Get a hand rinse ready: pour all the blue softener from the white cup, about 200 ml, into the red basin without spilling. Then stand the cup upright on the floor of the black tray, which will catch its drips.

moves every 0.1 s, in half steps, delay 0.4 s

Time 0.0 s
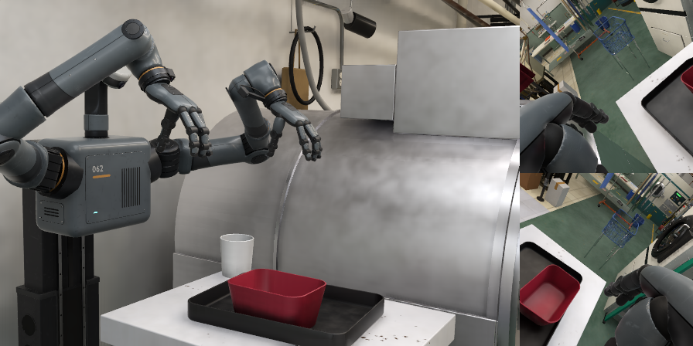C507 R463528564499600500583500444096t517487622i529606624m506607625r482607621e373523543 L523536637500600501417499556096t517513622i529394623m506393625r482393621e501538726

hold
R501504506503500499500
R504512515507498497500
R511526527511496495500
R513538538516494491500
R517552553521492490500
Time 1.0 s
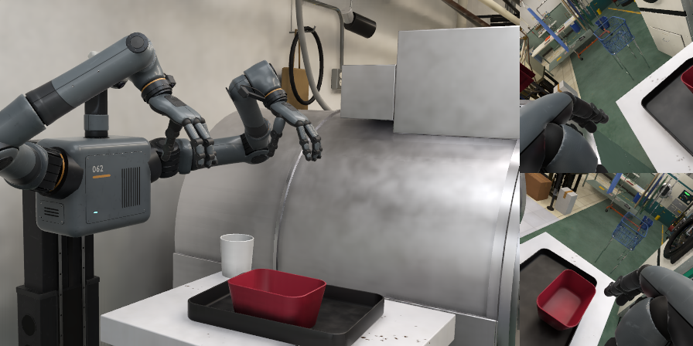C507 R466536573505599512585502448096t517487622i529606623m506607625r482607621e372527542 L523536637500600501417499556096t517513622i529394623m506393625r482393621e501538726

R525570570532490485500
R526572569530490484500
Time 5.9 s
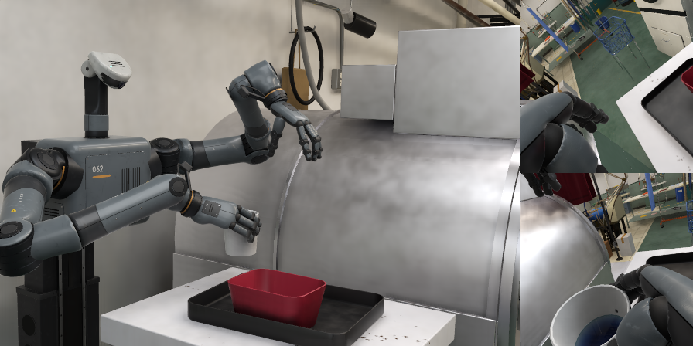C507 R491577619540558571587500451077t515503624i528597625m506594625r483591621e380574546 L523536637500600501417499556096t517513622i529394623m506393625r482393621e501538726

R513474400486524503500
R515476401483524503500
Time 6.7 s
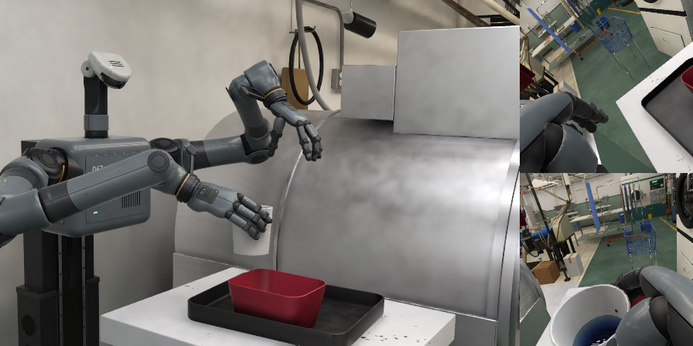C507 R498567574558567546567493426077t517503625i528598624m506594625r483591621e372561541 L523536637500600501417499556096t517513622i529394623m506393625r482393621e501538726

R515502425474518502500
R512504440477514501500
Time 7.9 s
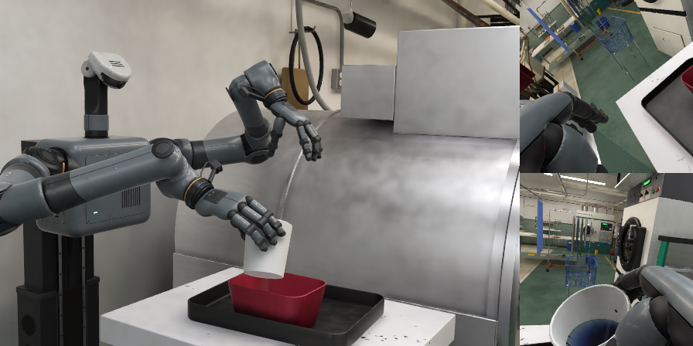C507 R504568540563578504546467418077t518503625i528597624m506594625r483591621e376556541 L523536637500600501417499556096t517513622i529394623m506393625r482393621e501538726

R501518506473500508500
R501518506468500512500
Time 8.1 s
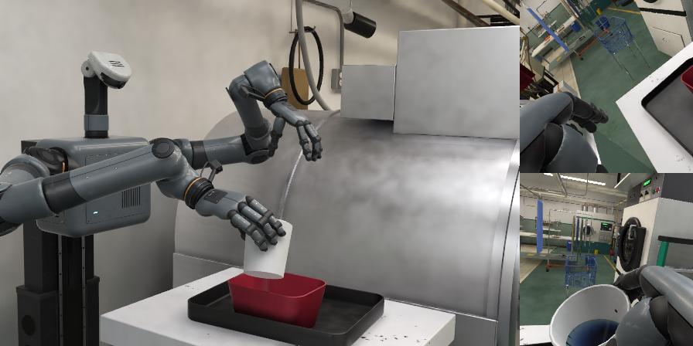C507 R504568540563578503546466418077t517503625i528598625m506594625r483591621e376556541 L523536637500600501417499556096t517513622i529394623m506393625r482393621e501538726

R500516507468500512500
R502512508469500510500
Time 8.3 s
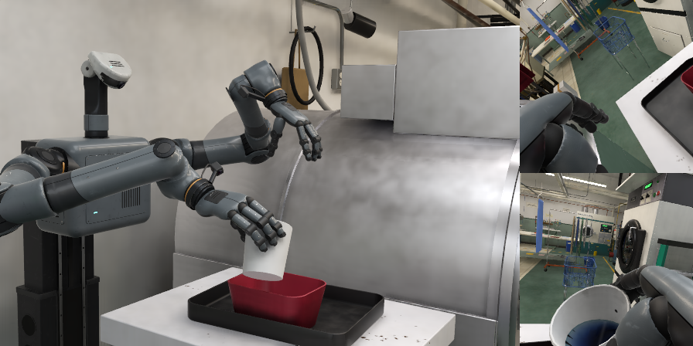C507 R504569540561579499547463420077t517503625i528598625m506594625r483591621e377557541 L523536637500600501417499556096t517513622i529394623m506393625r482393621e501538726

R502510508470500511500
R502508508473500511500t501525499i499483502m500493500
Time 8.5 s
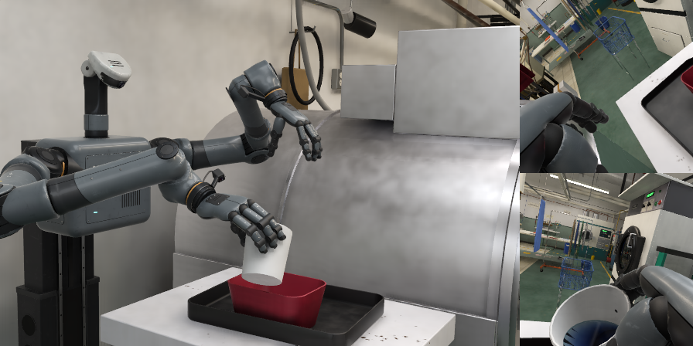C507 R504571540558581490548456424077t517503625i528598625m506594625r483591621e378557541 L523536637500600501417499556096t517513622i529394623m506393625r482393621e501538726

R503506509473500511500
R502504511472500510500e516472499
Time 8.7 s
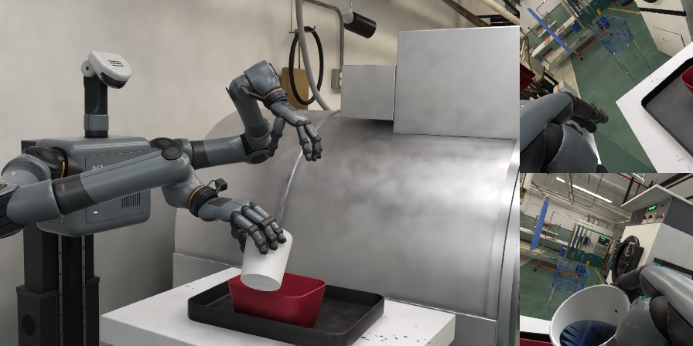C507 R504573540555581480550449430077t517503625i528598625m506594625r483591621e380557541 L523536637500600501417499556096t517513622i529394623m506393625r482393621e501538726

R502504511472500510500e521428498
R502500511474502509500e529396503
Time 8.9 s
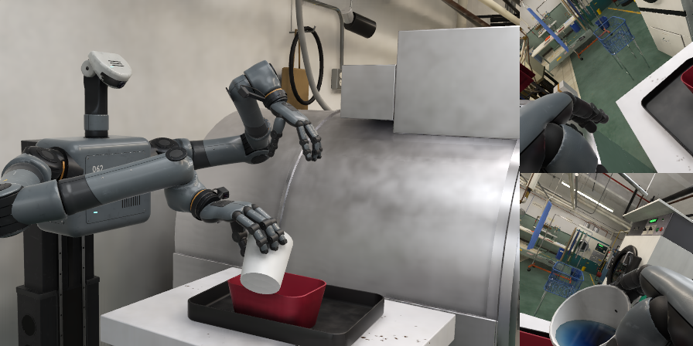C507 R505574541551581472553444436077t517503625i528598625m506594625r483591621e381556541 L523536637500600501417499556096t517513622i529394623m506393625r482393621e501538726

R502498511474502509500e535390512
R502498508474502509500e537398520
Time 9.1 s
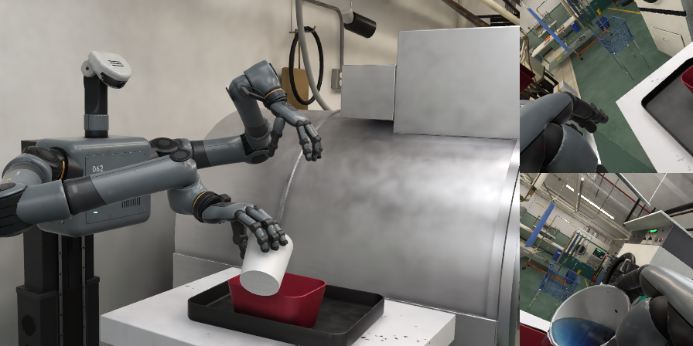C507 R505575542548579464555440442077t516503624i528597625m506594625r483591621e383554541 L523536637500600501417499556096t517513622i529394623m506393625r482393621e501538726

R500498510473500511500e541410528
R500498510473500511500e543424532
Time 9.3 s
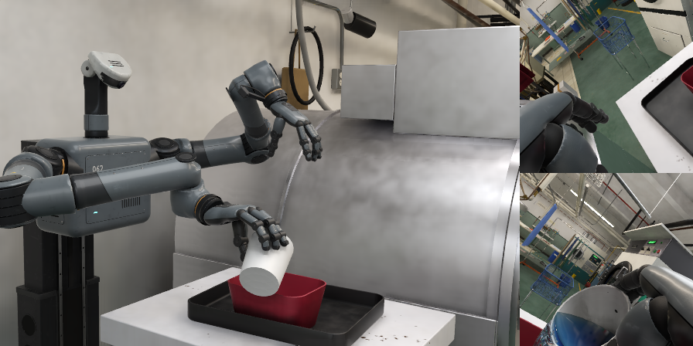C507 R505576543546577455557436449077t516503624i528597625m506594625r483591621e386543542 L523536637500600501417499556096t517513622i529394623m506393625r482393621e501538726

R504496512473500511500e544436535
R504496512473502511500e544446538
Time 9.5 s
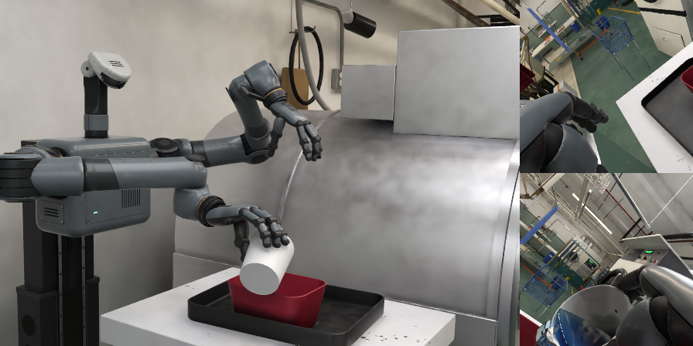C507 R506576544544573447559433455077t516503624i528597625m506594625r483591621e391532544 L523536637500600501417499556096t517513622i529394623m506393625r482393621e501538726

R504496515473502511500e542454538 L499500502
R504496515473502511500e540464537
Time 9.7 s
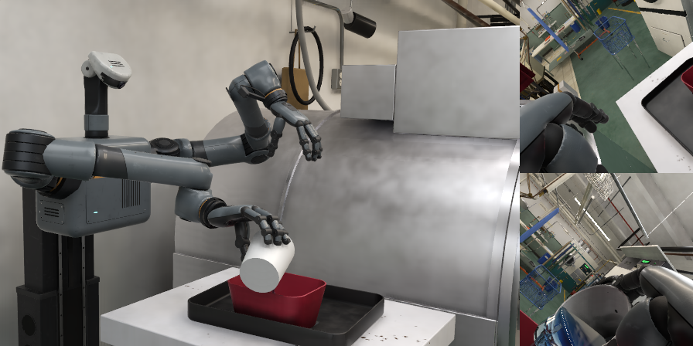C507 R506575544541569440561431462077t516503624i528597625m506594625r483591621e395524547 L523536637500600501417499556096t517513622i529394623m506393625r482393621e501538726

R504494515473500511500e539466539
R506494516470500511500e541468543
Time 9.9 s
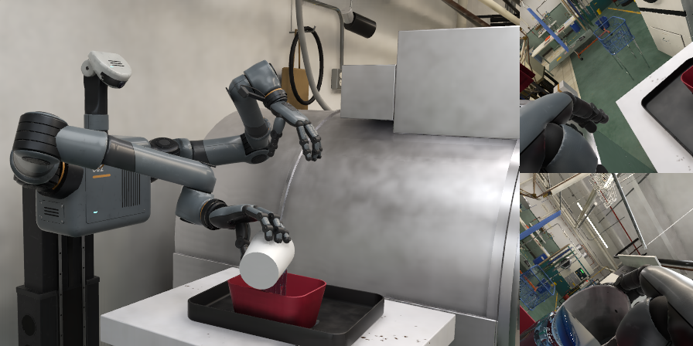C507 R506575545539564434564429470077t516503624i528597625m506594625r483591621e400518551 L523536637500600501417499556096t517513622i529394623m506393625r482393621e501538726

R506494516468500512500e543476544
R505494518468502512500e539482542
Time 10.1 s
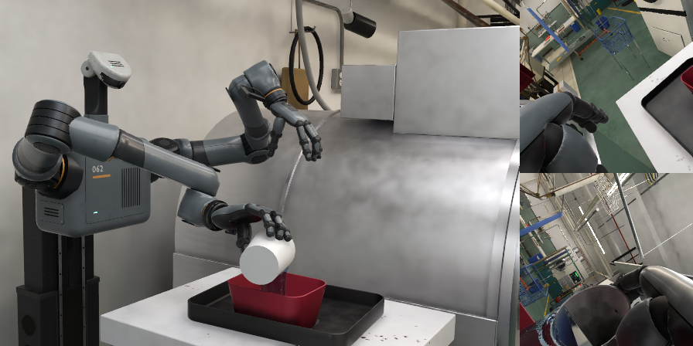C507 R507575547536558427566429477077t516503624i528597625m506594625r483591621e404514555 L523536637500600501417499556096t517513622i529394623m506393625r482393621e501538726

R506494516472502510500e534486538
R504496512480500508500e524490529
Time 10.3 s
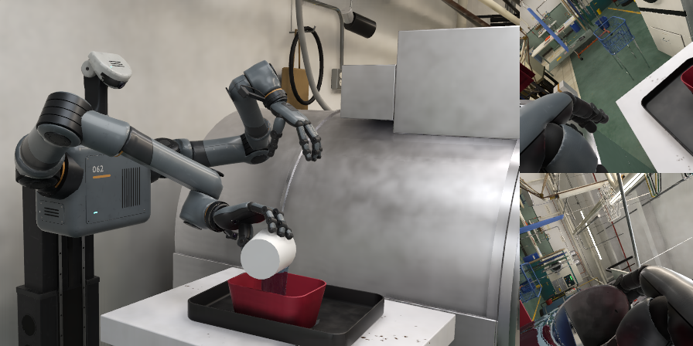C507 R507574548534551421569430484077t516503624i528597625m506594625r483591621e408510560 L523536637500600501417499556096t517513622i529394623m506393625r482393621e501538726

R501498506487500505500e514494519
R499498502
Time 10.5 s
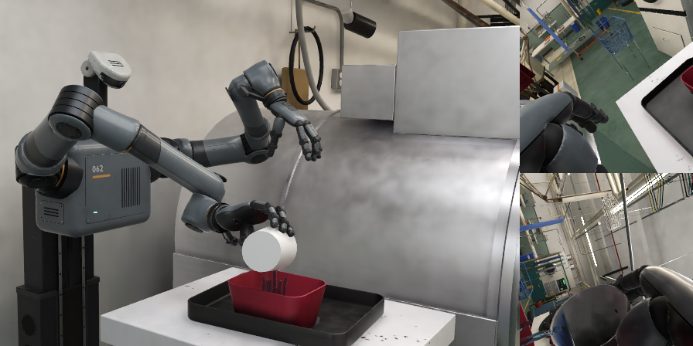C507 R508573550532543416572431493077t516503624i528597625m506594625r483591621e413508564 L522536637500600501417499556096t517513622i529394623m506393625r482393621e501538726

hold
hold
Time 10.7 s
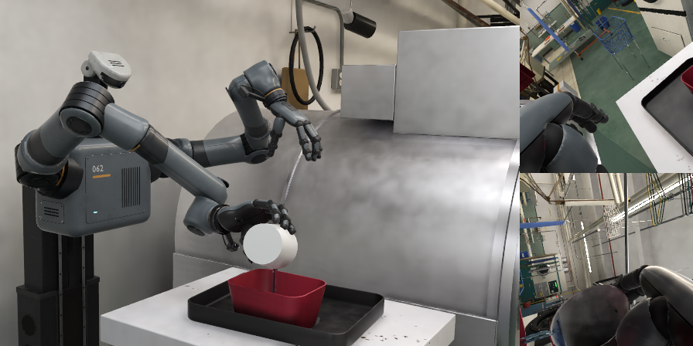C507 R508572551531535412574433499077t516503624i528597625m506594625r483591621e416507568 L523536637500600501417499556096t517513622i529394623m506393625r482393621e501538727

hold
hold
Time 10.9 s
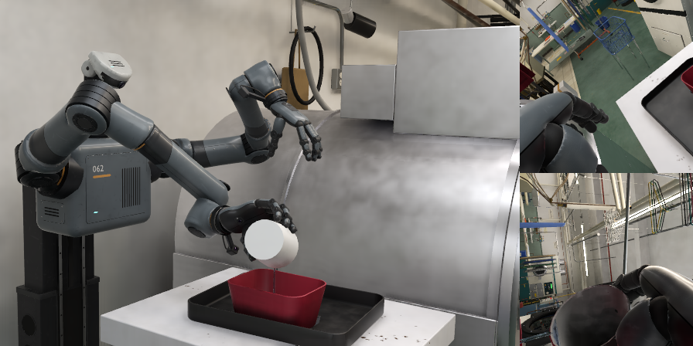C507 R508572551530532410575434502077t516503624i528597625m506594625r483591621e416507569 L523536637500600501417499556096t517513622i529394623m506393625r482393621e501538726

hold
hold
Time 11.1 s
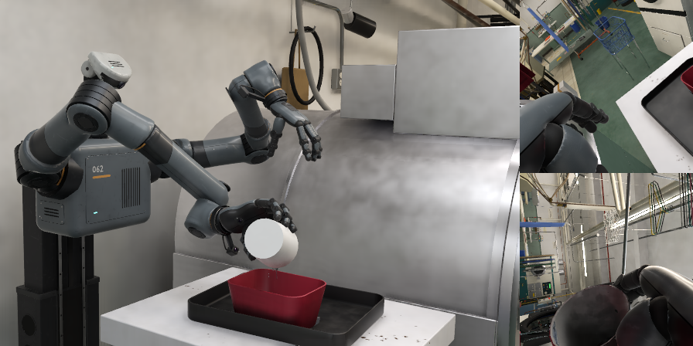C507 R508572551530532410575434502077t516503624i528597625m506594625r483591621e416507569 L522536637500600501417499556096t517513622i529394623m506393625r482393621e501538726

hold
hold
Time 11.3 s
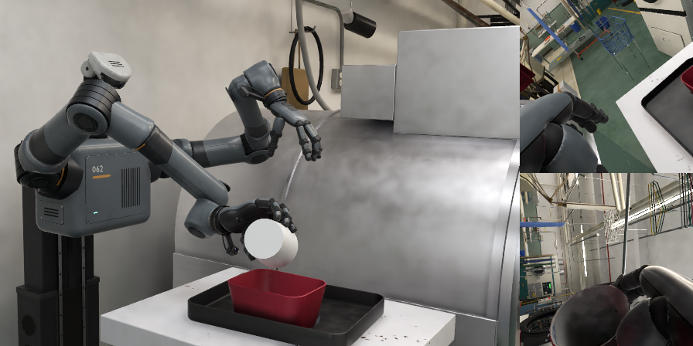C507 R508572551530532410575434502077t516503624i528597625m506594625r483591621e416507569 L523536637500600501417499556096t517513622i529394623m506393625r482393621e501538726

R498500499504500498500
R498500499509500497500
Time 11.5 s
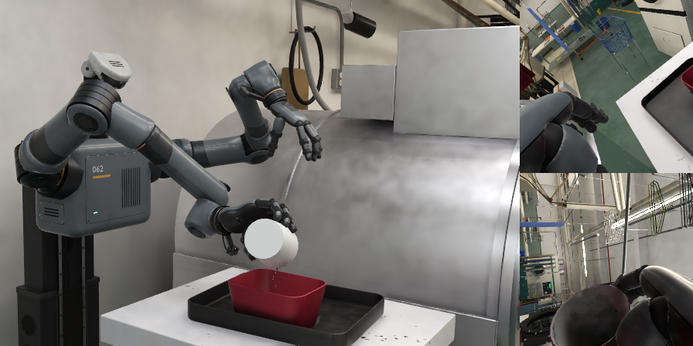C507 R508572552530532410575434502077t516503624i528597625m506594625r483591621e416507569 L523536637500600501417499556096t517513622i529394623m506393625r482393621e501538726

R497502493516500494500
R495504487523500491500
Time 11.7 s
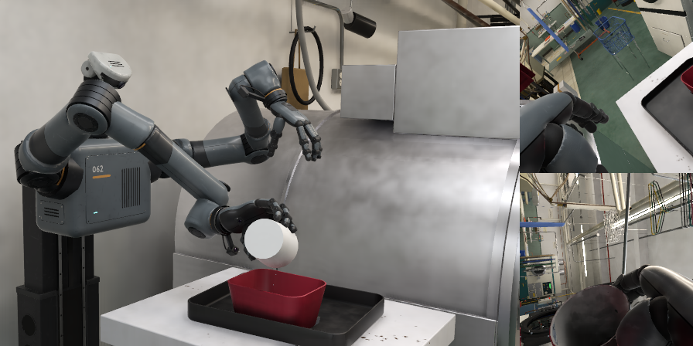C507 R508572551530532410575434502077t516503624i528597625m506594625r483591621e416507569 L523536637500600501417499556096t517513622i529394623m506393625r482393621e501538726

R492506483531500490500
R491504482535500488500
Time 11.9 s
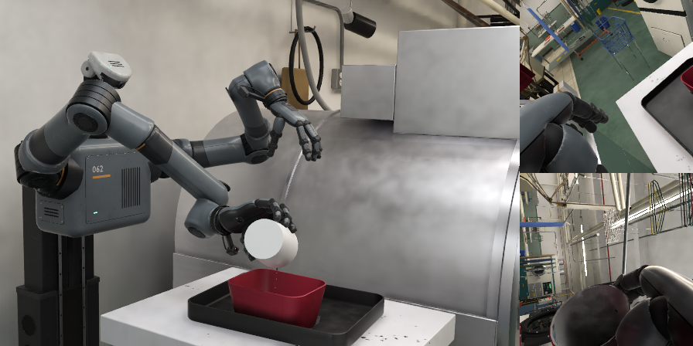C507 R508572551530534411575434500077t516503624i528597625m506594625r483591621e416507568 L523536637500600501417499556096t517513622i529394623m506393625r482393621e501538726

R494502481536500486500
R494500481536504486500
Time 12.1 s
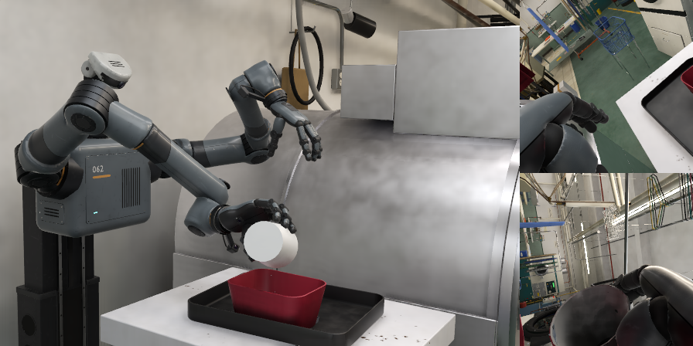C507 R508573550531539413573432496077t516503624i528597625m506594625r483591621e414507566 L523536637500600501417499556096t517513622i529394623m506393625r482393621e501538726

R495496482535506485500
R496492488535508485500
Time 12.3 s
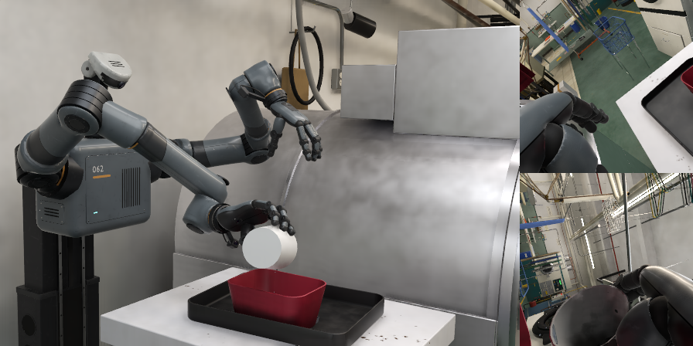C507 R507574549533548419571430487077t516503624i528597625m506594625r483591621e410507563 L523536637500600501417499556096t517513622i529394623m506393625r482393621e501538726

R497490498535510485500
R495490507535510485500
